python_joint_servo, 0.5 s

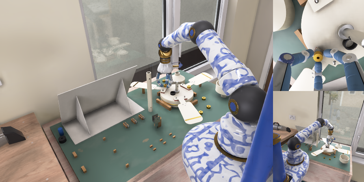R joints 23 60 11 61 -11 60 -132, 635 -188 103, 0 0 -100, -49 87 0, 27, tips 0 -21 147, 18 11 146, -19 10 146. Torso joints 570. Base. Camera -174 554 733, 72 -47 -52, -58 -81 -8
arm.servo_j([0.409, 1.051, 0.192, 1.064, -0.198, 1.045, -2.298])
arm.gripper.move(0.027)
arm.move_thumb(0.000, -0.021, 0.147)
arm.move_index(0.018, 0.011, 0.146)
arm.move_middle(-0.019, 0.010, 0.146)
torso.move(0.570)
base.move(0.000, 0.000, 0.000)

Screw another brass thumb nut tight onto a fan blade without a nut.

arm.servo_j([0.479, 1.068, 0.337, 1.063, -0.346, 1.063, -2.927])
arm.gripper.move(0.015)
arm.move_thumb(0.000, -0.018, 0.146)
arm.move_index(0.013, 0.008, 0.146)
arm.move_middle(-0.012, 0.007, 0.146)
